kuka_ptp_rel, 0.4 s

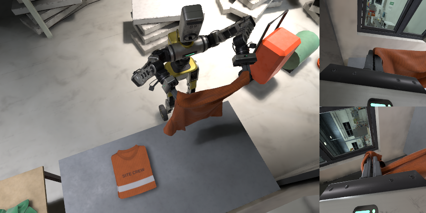R joints 114 45 -52 74 71 -75 -76, 578 -290 1523, 94 23 -27, -26 -7 -96, 4. L joints 149 25 -112 77 -88 49 -134, 579 92 1521, 94 -23 -27, -24 -97 -1, 3. Torso joints 484. Base. Camera 1018 -526 2430, -44 13 -89, 35 94 -4

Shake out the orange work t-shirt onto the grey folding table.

R: PTP_REL {A1 3.72, A2 -2.89, A3 -1.19, A4 -7.90, A5 4.74, A6 -11.17, A7 -5.91}
R: GRIP(0.0)
L: PTP_REL {A1 -2.07, A2 -0.78, A3 4.05, A4 -6.43, A5 11.69, A6 10.87, A7 -12.92}
L: GRIP(0.0)
